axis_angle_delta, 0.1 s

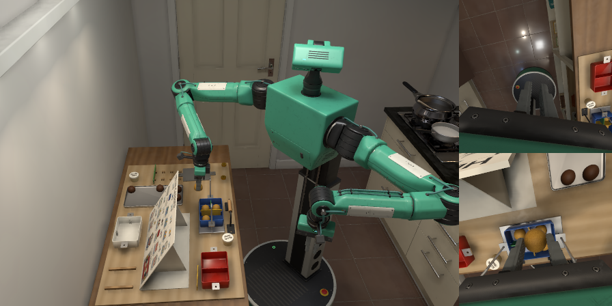R 454 -241 193, 9 -4 -100, -57 -82 -2, 37. L 438 400 342, 0 0 -100, 55 -83 0, 14. Base. Camera 1185 878 1308, -52 -64 -57, -78 62 2

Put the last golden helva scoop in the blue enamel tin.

right position: -1.9 5.6 -2.5; rotation: 0.46 0.00 0.89 0.8; gripper: 3.6
left position: 0.0 0.0 0.0; rotation: -0.37 -0.93 0.07 0.1
base: 0.0 0.0 0.0
